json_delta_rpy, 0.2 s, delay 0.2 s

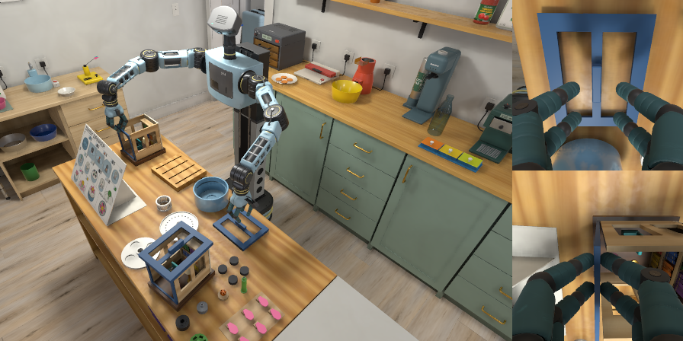R 611 -227 190, -1 1 -100, -100 -7 1, 4, tips 18 -10 131, 19 10 131, -19 10 131, -19 -11 132. L 472 574 91, 1 0 -100, 100 5 1, 36, tips 19 26 131, 19 -26 131, -19 -26 131, -19 26 131. Base. Camera 1090 1278 1100, -54 -55 -63, -73 68 4

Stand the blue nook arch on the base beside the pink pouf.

{"right": {"position": {"x": -0.2, "y": 0.6, "z": 6.9}, "grip": 0.26, "thumb": {"thumb_x": 0.0, "thumb_y": -2.4, "thumb_z": 0.0}, "index": {"index_x": 0.0, "index_y": 3.6, "index_z": 0.1}, "middle": {"middle_x": 0.0, "middle_y": 3.4, "middle_z": 0.0}, "ring": {"ring_x": 0.0, "ring_y": -2.7, "ring_z": -0.5}}}
